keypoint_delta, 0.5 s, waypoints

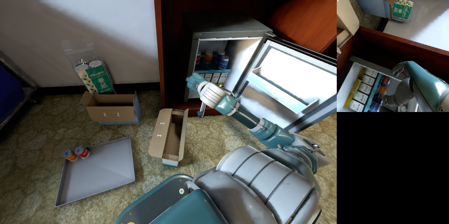R 163 409 511, 48 44 76, -85 2 53, 64, tips 15 7 125, 24 87 126, 6 86 125, -10 40 66, -22 39 59. Base. Head -32 52. Camera 830, 0 79 61, 100 0 0

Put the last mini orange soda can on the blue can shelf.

R500500500504500498496501503i500500500m500500499r500499501l500500500 B518623599 E501500
